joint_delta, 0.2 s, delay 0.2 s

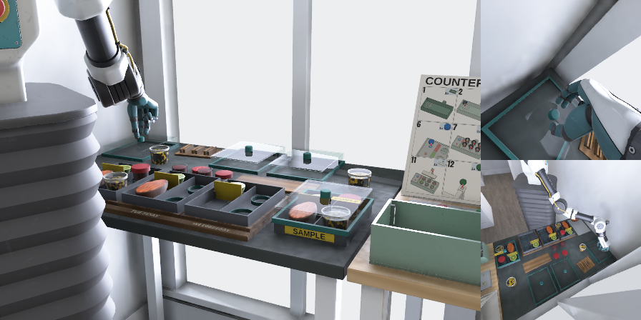R joints 33 22 53 -3 -57 39, 566 -508 63, 0 0 -100, 71 -71 0, 36, tips 15 21 124, 24 72 125, 7 71 126, -10 40 66, -21 39 60. Torso joints 392. Base. Camera -942 86 439, 81 -51 -28, -54 -84 -2

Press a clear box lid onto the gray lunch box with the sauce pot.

R504494465490532507487t501511498i499494499m500494498r500500499l500500499 B500500500
